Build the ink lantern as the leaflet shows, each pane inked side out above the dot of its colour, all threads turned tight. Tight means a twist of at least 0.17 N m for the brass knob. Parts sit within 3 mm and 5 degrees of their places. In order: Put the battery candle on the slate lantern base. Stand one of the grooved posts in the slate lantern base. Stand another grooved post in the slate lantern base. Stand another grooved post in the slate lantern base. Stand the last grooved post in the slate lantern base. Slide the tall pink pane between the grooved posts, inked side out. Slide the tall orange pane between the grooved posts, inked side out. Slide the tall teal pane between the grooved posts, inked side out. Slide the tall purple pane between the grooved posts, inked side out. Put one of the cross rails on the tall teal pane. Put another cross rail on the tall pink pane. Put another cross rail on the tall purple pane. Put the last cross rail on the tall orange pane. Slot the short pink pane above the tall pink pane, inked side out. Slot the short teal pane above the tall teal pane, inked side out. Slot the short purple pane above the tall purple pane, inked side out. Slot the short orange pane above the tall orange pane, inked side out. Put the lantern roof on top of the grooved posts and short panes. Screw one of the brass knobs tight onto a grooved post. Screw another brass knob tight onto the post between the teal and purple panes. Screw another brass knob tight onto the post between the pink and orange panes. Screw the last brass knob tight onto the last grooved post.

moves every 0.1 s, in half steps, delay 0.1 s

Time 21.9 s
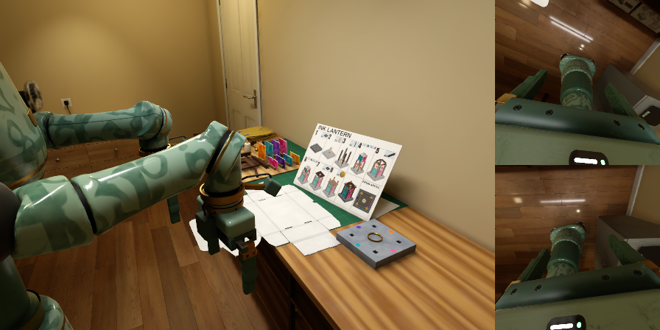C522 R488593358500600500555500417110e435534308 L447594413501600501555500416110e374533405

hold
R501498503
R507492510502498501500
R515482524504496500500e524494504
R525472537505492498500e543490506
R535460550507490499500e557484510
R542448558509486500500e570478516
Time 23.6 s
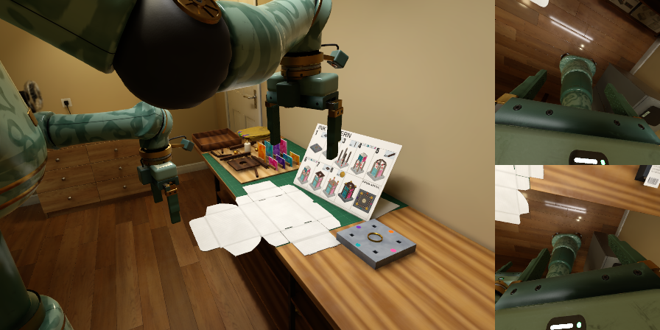C522 R529538377503600501569498428110e491492314 L447594413501600501555500416110e374533405

R566384450493518501500e546392481
R558388447497520503500e533400475
R550394446499520502500e526406472
R541402448501520503500e517420472
R530416452501518503500e510432474
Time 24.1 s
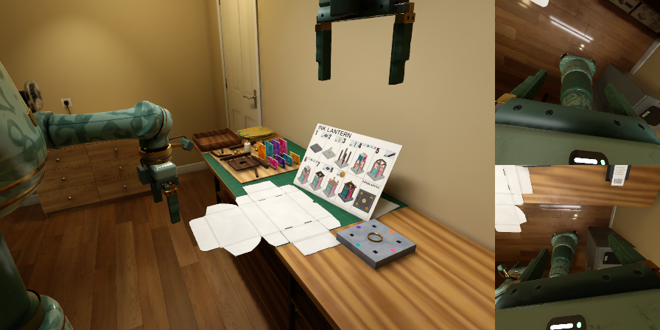C522 R543512365502600498557497418110e500467307 L447594413501600501555500416110e374533405

R522430460501516503500e503448477
R516446468502514501500e505458485
R511464481502508501500
R504482491502504501500
hold
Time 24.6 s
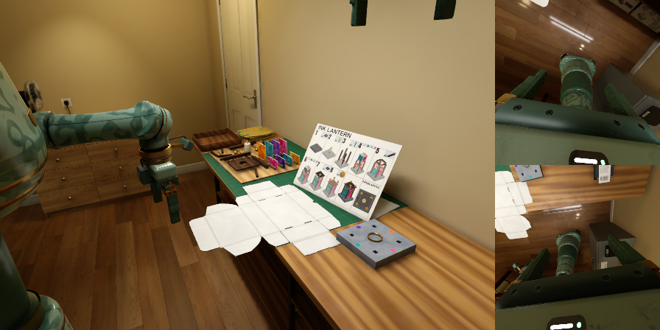C522 R548497356500600500547500412110e500457303 L447594413501600501555500416110e374533405

hold
R498500499
hold
L501498498
L508494497498502499500
L524486491497506497500e516496509
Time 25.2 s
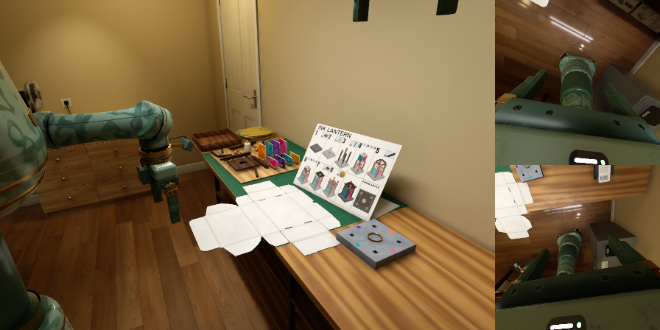C522 R548497356500600500547500412110e500457303 L447594413501600500554500416110e375533405

L544472485494510493500e529492517
L564458478492512492500e547484523
L577444471489518491500e559476529
L585432466489522491500e568468535
L589420463490526489500e575460538
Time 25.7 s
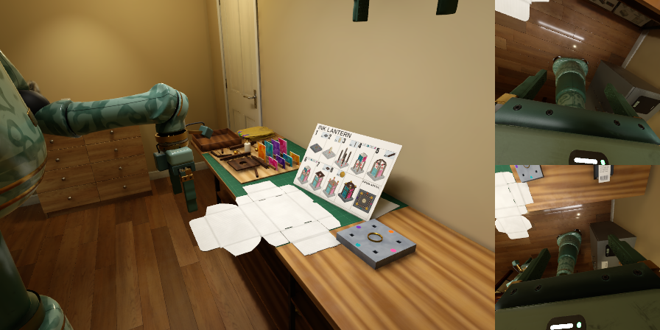C522 R548497356500600500547500412110e500457303 L465582406507599492542490410110e388528412

L587408462491528491500e582448541
L582400464492530494500e587436541
L573394469495532496500e587424541
L563390476499530497500e581414538
L553388484502528501500e578404537
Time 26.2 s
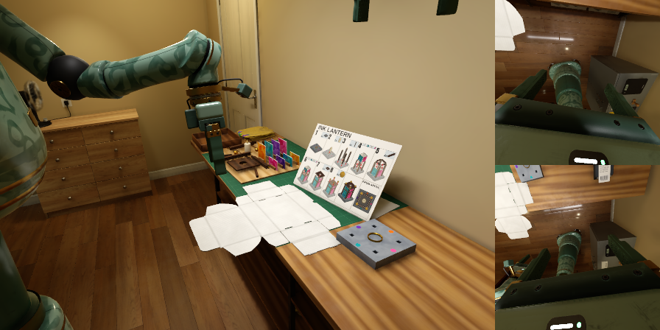C522 R548497356500600500547500412110e500457303 L487552397509599485513484402110e410510422

L543390493505524504500e572396530
L535390500506520505500e561392525
L527392508509516504500e550392520
L520398513511512505500e542394514
L514402517510510507500e532398508
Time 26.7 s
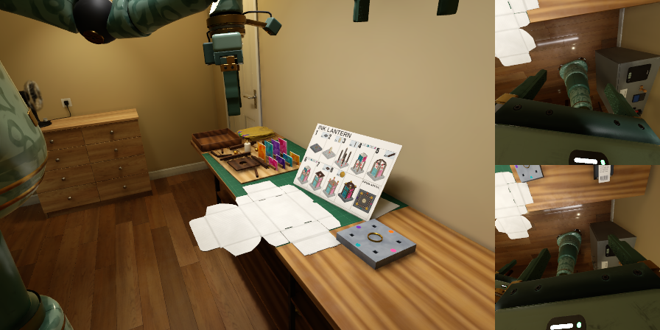C522 R548497356500600500547500412110e500457303 L495527397503600492498492400110e426482428

L512410518508506506500e523408502
L508416517509502504500e515414500
L504430515508500501500e508432501
L502442514506500501500e507444499
L501458512504498502500e503458497
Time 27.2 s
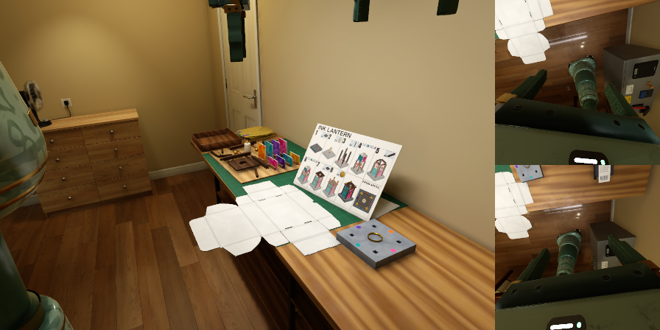C522 R548497356500600500547500412110e500457303 L497506402500600499496499400110e430461428

L499474506
L499488502
hold
hold
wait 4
L496498498
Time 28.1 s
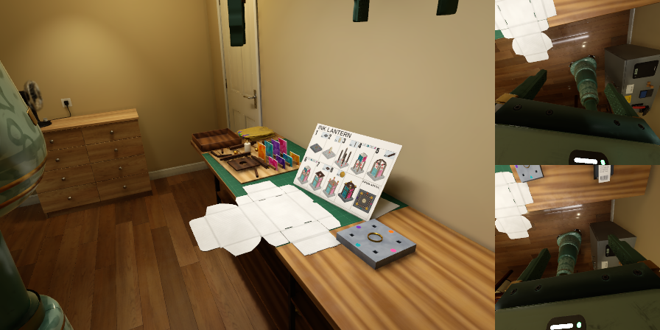C522 R548497356500600500547500412110e500457303 L497503403500600500497500400110e430458428

hold
hold
hold
R498502499e499502502 L500502500e500504500
R500506500e499506502 L500508500e500508500
R500514500e499512502 L498514499e502514501
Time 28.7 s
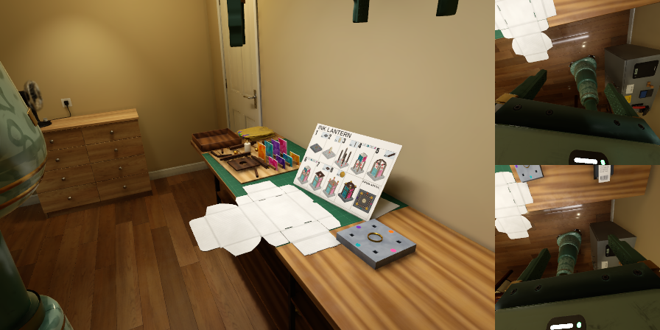C522 R548497356500600500547500412110e500457303 L497504402500600500497500400110e430459428

R498520499e500518500 L498520499e499520502
R498526499e500526500 L497526501e502528501
R497532501e500530500 L500532500e500532500
R498542499e500536500 L500540500e500538500
R498544499e501538498 L498544499e499542502
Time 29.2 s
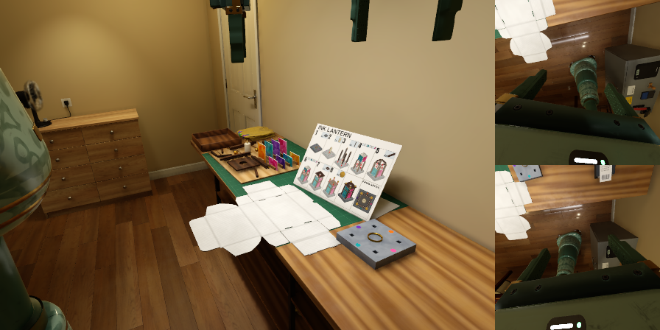C522 R548507356500600500547500412110e500465302 L497513402500600500497500400110e430466428

R500538500e500536500 L498540499e501538503
R498540499e500540500 L498542499e499542502
R498542499e500542500 L498540499e503542499
R498540499e500540500 L498540499e502538501
R498542499e500542500 L498542499e502540501
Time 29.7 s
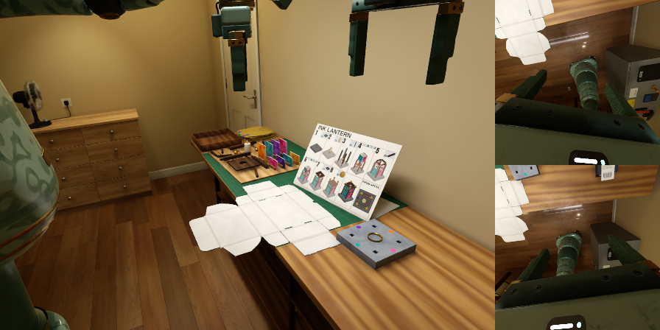C522 R548518356500600500547500412110e501475302 L497525402500600500497500400110e430477429

R498542499e500542500 L500542500e499542502
R500540500e500540500 L500540500e500544500
R498540499e502542501 L498542499e502542501
R498542499e502544501 L498544499e499546502
R498544499e502544501 L497542501e501544503
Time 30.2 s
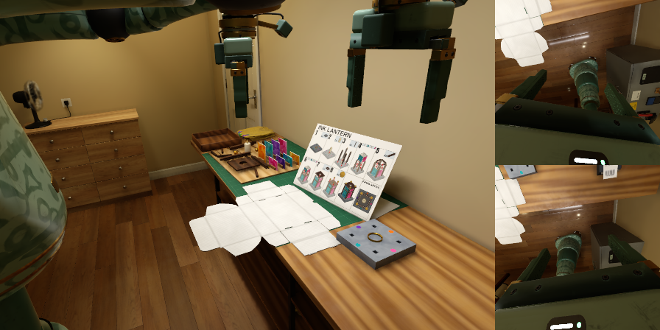C522 R548529356500600500547500412110e501487302 L497535402500600500497500400110e430489429

R500542500e502540501 L498540499e502540501
R498540499e502540501 L500540500e502540501
R498542499e502542501 L500542500e502544501
R497544501e502544501 L498546499e501546503
R499538502e502540501 L498540499e501540503
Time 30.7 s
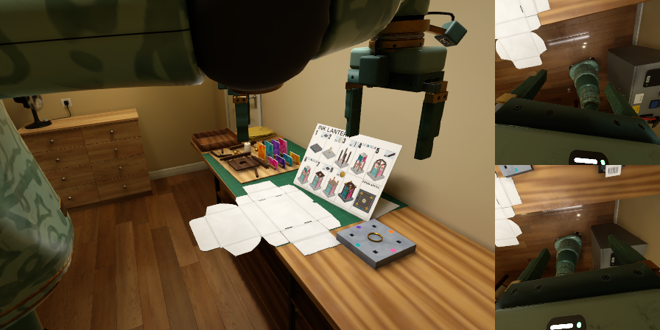C522 R548541356500600500547500412110e501498302 L497547402500600500497500400110e430501429

R500538500e502538501 L497538501e503540503
R498542499e502542501 L499542502e503542503
R498542499e503544499 L500544500e501544503
R498540499e503540499 L498540499e503542503
R498540499e503538499 L498538499e503540503
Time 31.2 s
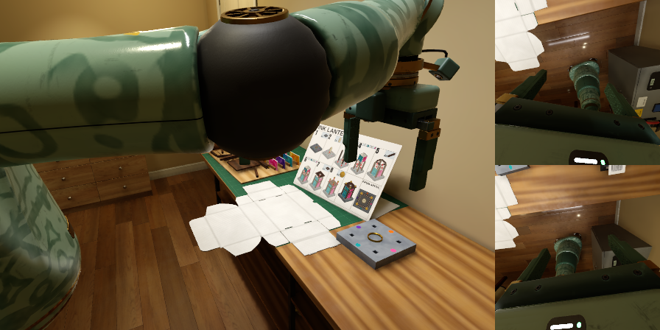C522 R548553356500600500547500412110e501509301 L497559402500600500497500400110e431512430

R498536499e504536500 L498536499e503536503
R498540499e504540500 L498540499e503540503
R500538500e502538501 L500538500e503538503
R500534500e504534502 L499534502e502534505
R498532499e503532499 L499532502e504532506
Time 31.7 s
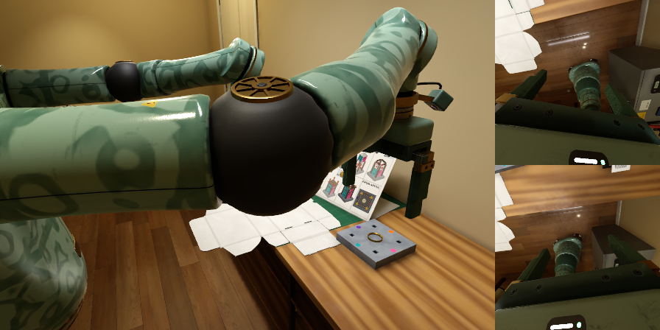C522 R548562356500600500547500412110e502519301 L497568402500600500497500400110e431521431

R498536499499500502500e503538499 L498536499e502538505
R498536499e504538500 L498536499e505538504
R500538500500500500500e503540497 L498538499e504538506
R500538500e504538495 L500538500e504538506
R497542501e505542498 L498542499e504542506
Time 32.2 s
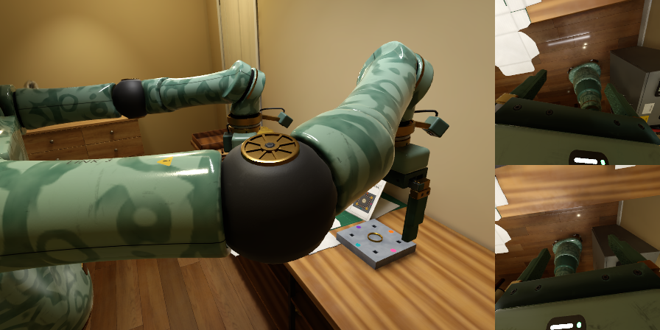C522 R548572356500600500547500412110e503529300 L497578403500600500497500400110e432532433

R498538499e503538497 L498540499e504540506
R498532499e503532497 L498532499e504530506
R498528499e503528497 L498528499e504526506
R498528499e505530498 L498528499e504528506
R500534500e505534498 L500534500e504534506
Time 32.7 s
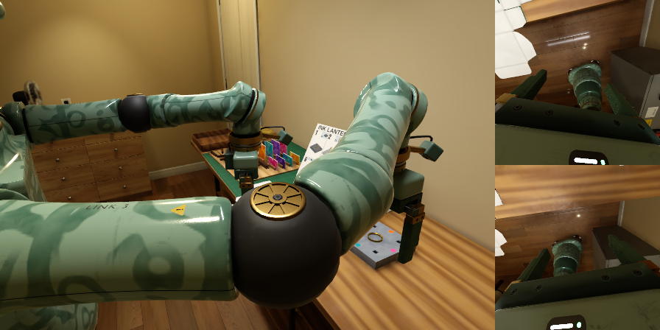C522 R548582356500600500547500412110e504538299 L497588402500600500497500400110e433540435

R500536500e505534498 L499534502e506534507
R500532500e506532496 L499532502e506532507
R497532501e506534496 L498534499e505532509
R498538499e506538496 L498538499e505536509
R498536499e506536496 L498536499e505532509
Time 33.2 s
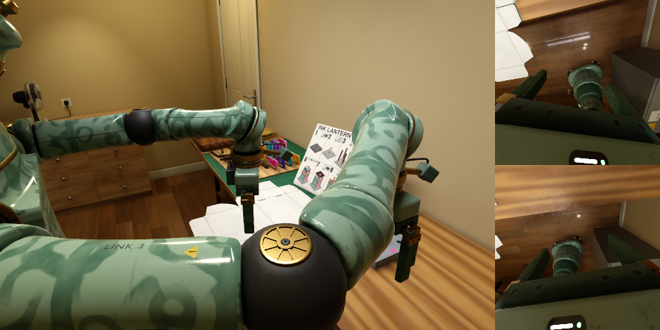C522 R548591356500600500547500412110e506548298 L497597402500600500497500400110e434550437

R498528499e506530496 L500530500e505526509
R498524499e506528496 L498524499e505524509
R498518499e506522496 L498518499e506520507
R498510499e503512497 L498510499
hold
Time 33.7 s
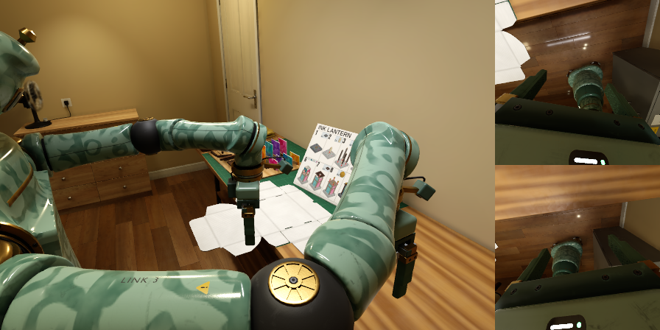C522 R548597356500600500547500412110e507554297 L497603402500600499497499400110e435555439

hold
hold
hold
hold
hold
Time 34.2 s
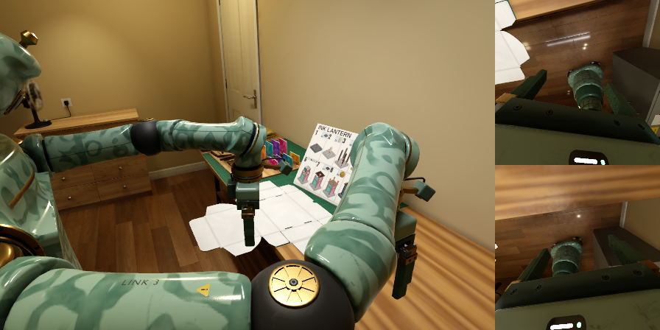C522 R548597356500600500547500412110e507554297 L497603402500600499497499400110e435555439

R498508499e501506498 L498506499e502500501
R500522500e503516497 L499520502e503508503
R500536500e505528498 L501536503e506520507
R502546501e506536496 L500546500e507530510
R500544500e508536497 L499544502e507532510
